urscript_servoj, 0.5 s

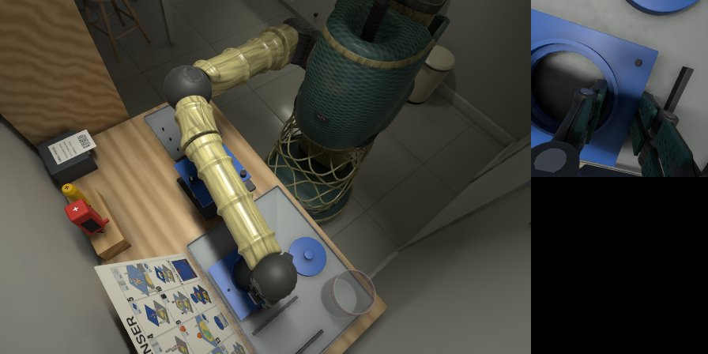R joints 107 6 77 76 109 83 -97, 787 188 33, 0 0 -100, 27 96 0, 39. Torso joints 473. Camera 916 192 879, -42 -22 -88, -60 80 9
servoj([1.8591, 0.1023, 1.3388, 1.3321, 1.8996, 1.4552, -1.6897])
rq_move(166)
set_torso([0.473])

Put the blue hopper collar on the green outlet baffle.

servoj([1.9010, 0.1411, 1.3607, 1.3728, 1.9251, 1.4885, -1.6850])
rq_move(255)
